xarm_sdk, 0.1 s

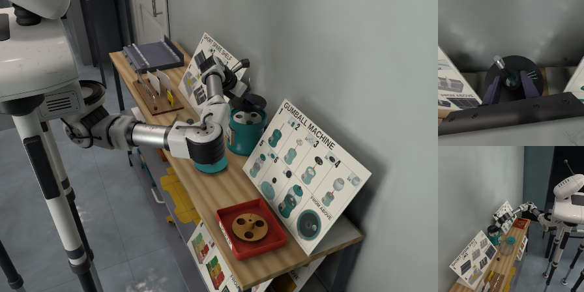R 810 92 214, 70 11 -71, 17 -99 1, 40. Camera 197 -964 909, 34 72 -60, 91 -42 0
arm.set_servo_cartesian([809.5, 91.9, 214.1, 179.4, -44.8, 10.1])
arm.set_gripper_position(310)

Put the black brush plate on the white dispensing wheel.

arm.set_servo_cartesian([808.9, 92.3, 187.4, 179.8, -44.5, 10.3])
arm.set_gripper_position(233)
